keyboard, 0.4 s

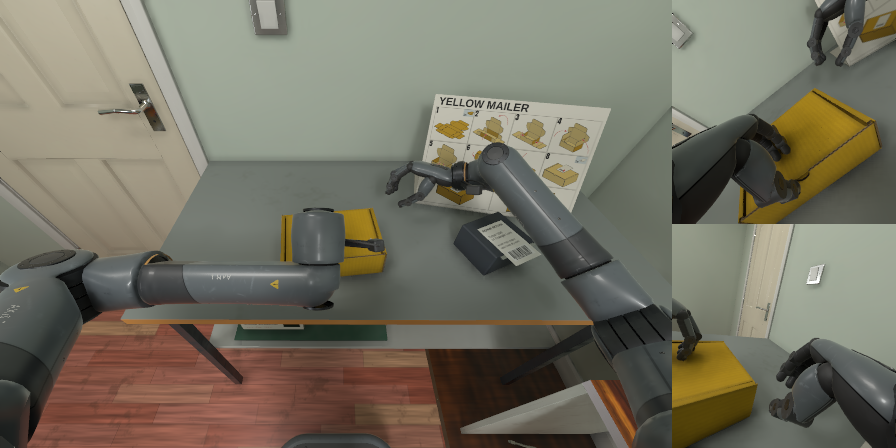R 155 447 515, -58 81 -4, -61 -40 68, 26, tips 17 25 124, 25 68 125, 6 68 125, -15 68 121. L -20 467 360, -1 100 7, 9 7 -99, 38, tips 17 -19 124, 26 -74 125, 6 -74 124, -15 -74 121. Base. Head 0 47. Camera 554, 0 73 68, 100 0 0

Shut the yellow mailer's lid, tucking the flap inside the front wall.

R> d31 r14 s15 i3 e3 x1 L> r10 k1 x1
